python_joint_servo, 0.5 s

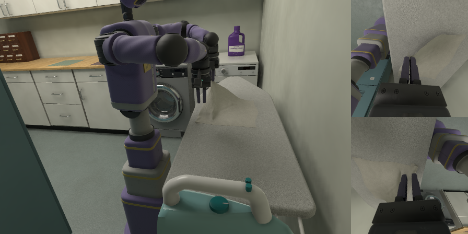R joints 94 27 -102 114 87 -79 -13, 297 -31 1000, 0 -1 -100, -98 -19 1, 10. L joints 100 68 -106 119 87 -80 -41, 307 226 1008, 0 0 -100, 100 -2 0, 2. Torso joints 440. Camera 430 -799 1307, -27 86 -43, 96 26 -9
right.servo_j([1.649, 0.463, -1.779, 1.989, 1.514, -1.387, -0.236])
right.gripper.move(0.010)
left.servo_j([1.738, 1.195, -1.858, 2.076, 1.521, -1.392, -0.716])
left.gripper.move(0.002)
torso.move(0.440)

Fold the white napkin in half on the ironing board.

right.servo_j([1.477, 0.327, -1.863, 1.935, 1.316, -1.308, 0.109])
right.gripper.move(0.032)
left.gripper.move(0.005)
